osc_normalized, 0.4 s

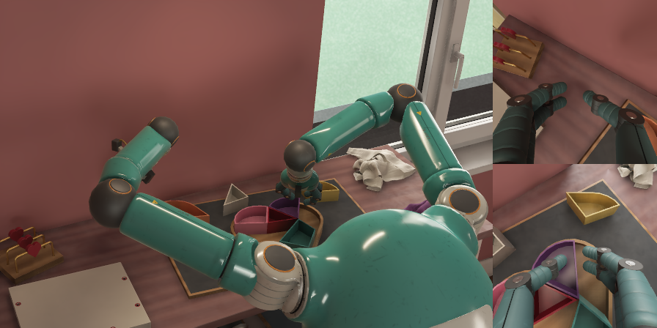R 498 -85 87, 44 -35 -83, -59 -81 2, 21, tips 0 -20 145, 12 19 146, -12 18 146. L 636 342 123, 38 35 -86, 50 -86 -13, 22, tips 0 20 145, 12 -19 147, -12 -19 147. Base. Camera -900 895 1211, 74 -43 -52, -48 -87 5

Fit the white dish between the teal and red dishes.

[0.187, 0.119, 0.118, 0.002, 0.019, 0.302, 0.66, 0.000, 0.000, 0.000, 0.000, 0.000, 0.000, 0.000, 0.000, 0.000, 0.000, 0.000, 0.000, 0.000, 0.000, 0.000, 0.65, 0.000, 0.000, 0.000, 0.000, 0.000, 0.000, 0.000, 0.000, 0.000, 0.000, 0.000, 0.000]
